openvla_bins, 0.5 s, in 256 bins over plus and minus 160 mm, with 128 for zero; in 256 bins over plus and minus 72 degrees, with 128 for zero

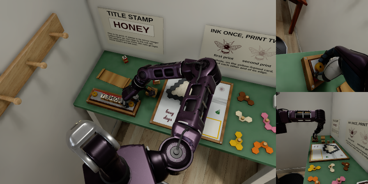R -31 55 1089, 11 54 84, -95 32 -8, 28, tips 13 19 105, 20 60 105, 5 60 105, -8 34 55, -18 33 50. Base. Camera 980, -10 -54 -84

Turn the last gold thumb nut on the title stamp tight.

128 128 128 119 78 50 89 128 128 128 128 128 128 128 128 128 128 128 128 128 128 128 128 128 128
